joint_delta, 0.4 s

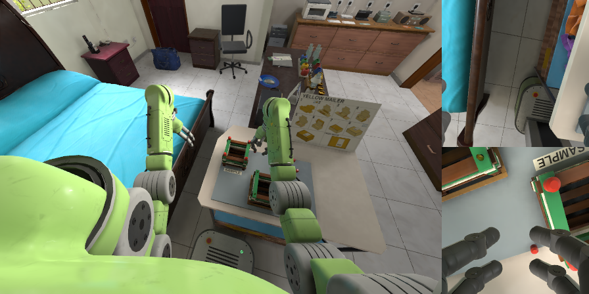R joints -16 16 49 49 115 154 58, 566 -58 173, -2 0 -100, 30 95 -1, 28, tips 18 -22 147, 18 22 146, -18 22 147, -18 -21 146. L joints 21 -16 93 39 114 155 -166, 470 347 214, 0 0 -100, 18 -98 0, 126, tips 18 74 147, 18 -74 147, -18 -74 147, -18 74 147. Torso joints 747. Base. Camera 103 21 783, 56 16 -81, 27 -96 0

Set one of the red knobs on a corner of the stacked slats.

R517794173438666280756501i500499500m500500500r500500500 L500499502499500501499500
